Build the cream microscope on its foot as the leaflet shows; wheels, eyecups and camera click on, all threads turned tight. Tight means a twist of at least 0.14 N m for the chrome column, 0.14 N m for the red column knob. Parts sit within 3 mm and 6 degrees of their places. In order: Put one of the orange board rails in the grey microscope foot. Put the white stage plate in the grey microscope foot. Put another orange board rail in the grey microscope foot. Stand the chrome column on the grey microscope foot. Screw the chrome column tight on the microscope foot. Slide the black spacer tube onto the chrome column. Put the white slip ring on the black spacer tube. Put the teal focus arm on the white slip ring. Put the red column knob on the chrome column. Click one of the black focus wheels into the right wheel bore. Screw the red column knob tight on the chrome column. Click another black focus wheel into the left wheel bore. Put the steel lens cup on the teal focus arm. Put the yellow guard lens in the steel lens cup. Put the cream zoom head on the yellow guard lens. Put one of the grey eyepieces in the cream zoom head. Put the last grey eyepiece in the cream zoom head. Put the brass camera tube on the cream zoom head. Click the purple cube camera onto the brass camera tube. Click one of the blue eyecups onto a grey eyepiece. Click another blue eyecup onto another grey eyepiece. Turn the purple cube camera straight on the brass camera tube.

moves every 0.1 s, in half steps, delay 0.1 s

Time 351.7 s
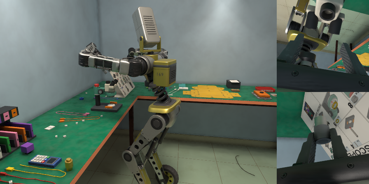C515 R474574743482582555405500470027e552538726 L444564628554583488522500598070e420532564

R468458440
R479472460
R489488482
hold
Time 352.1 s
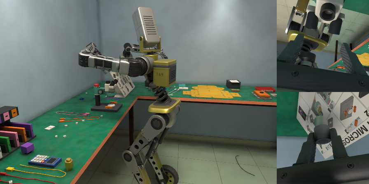C515 R468566731483582555405500470027e544533726 L444564628554583488522500598070e420532564

hold
hold
B496500500
B483500501
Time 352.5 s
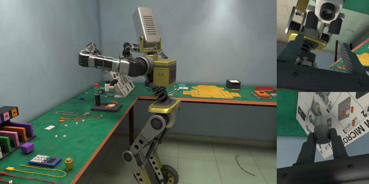C515 R468566731483582554405500470027e544533726 L444564628554583488522500598070e420532564

B467500503
B455500504
B453500505
B460500504
